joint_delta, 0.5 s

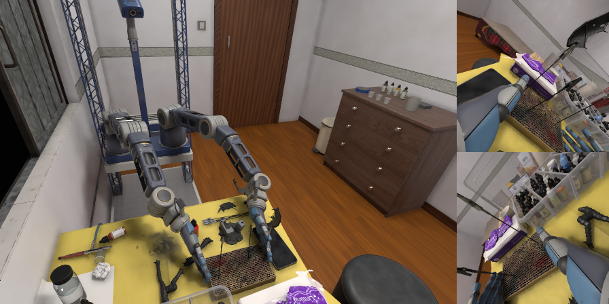R joints -15 70 -7 41 80 25 29, 997 147 793, 33 93 -14, 75 -35 -56, 24, tips 47 87 62, 22 118 84, 4 130 85, -15 123 81. L joints 24 73 11 45 84 41 -9, 994 239 788, 44 -89 -8, -83 -44 34, 23, tips 46 -87 62, 22 -118 85, 3 -129 86, -15 -125 78. Torso joints 327. Camera 1423 0 1393, -79 31 -52, 33 94 4

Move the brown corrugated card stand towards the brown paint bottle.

R500501501499500502500499t500500500i500502497m499497504r500498502 L499501500498499502502499i501498497m500500500r500505505
